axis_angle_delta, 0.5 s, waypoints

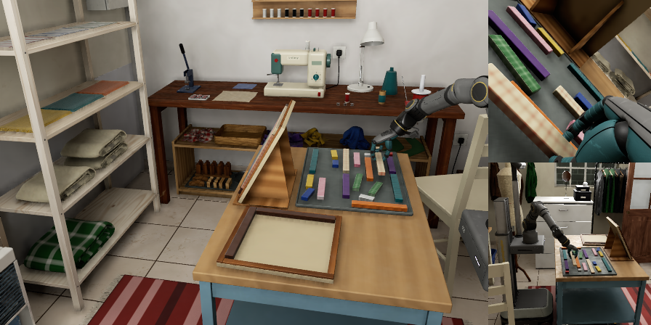R 382 -403 55, 2 0 -100, 100 0 2, 9, tips 13 24 104, 14 55 105, 6 36 56. Base. Camera 536 1145 702, 21 -89 -40, -98 -21 -3

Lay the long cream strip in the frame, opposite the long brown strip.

position: 4.1 13.2 1.5; rotation: 0.12 0.94 -0.33 2.0; gripper: 0.0; thumb: 0.1 1.2 -0.4; index: 0.1 -1.2 -0.3; middle: 0.0 0.1 -0.2
base: 0.0 0.0 0.0
